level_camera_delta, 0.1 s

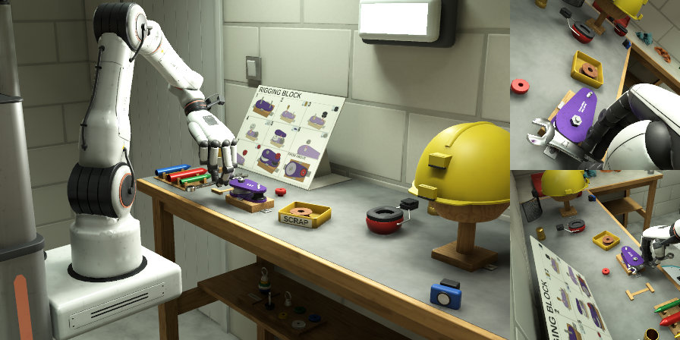R -102 464 1617, -1 100 -2, 62 -1 -78, 12, tips 22 45 177, 32 78 177, 9 79 178, -14 61 80, -31 59 72. Base. Camera 533, 0 26 96, 100 1 0

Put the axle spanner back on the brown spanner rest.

R514514550502501499488t504527491i498487495m498491495r500500499l501500500 B500500500
